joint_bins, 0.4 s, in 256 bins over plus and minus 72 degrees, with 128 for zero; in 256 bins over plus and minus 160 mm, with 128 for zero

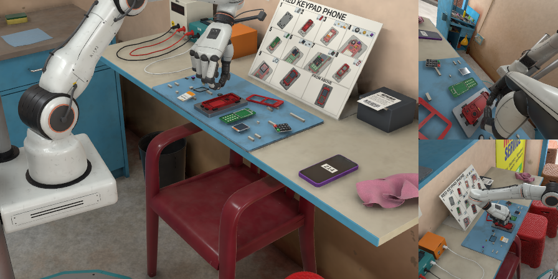R joints -19 41 66 -67 142 112, 592 111 60, 1 -7 -100, -84 -54 3, 0, tips 24 52 155, 26 80 157, 9 62 101, -14 57 90, -30 56 81. Torso joints 449. Base. Camera -131 -1332 791, 37 79 -49, 90 -44 -2

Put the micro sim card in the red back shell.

134 122 137 143 126 151 0 128 128 128 128 128 128 128 128 128 128 128 128 128 128 128 128 128 128 128
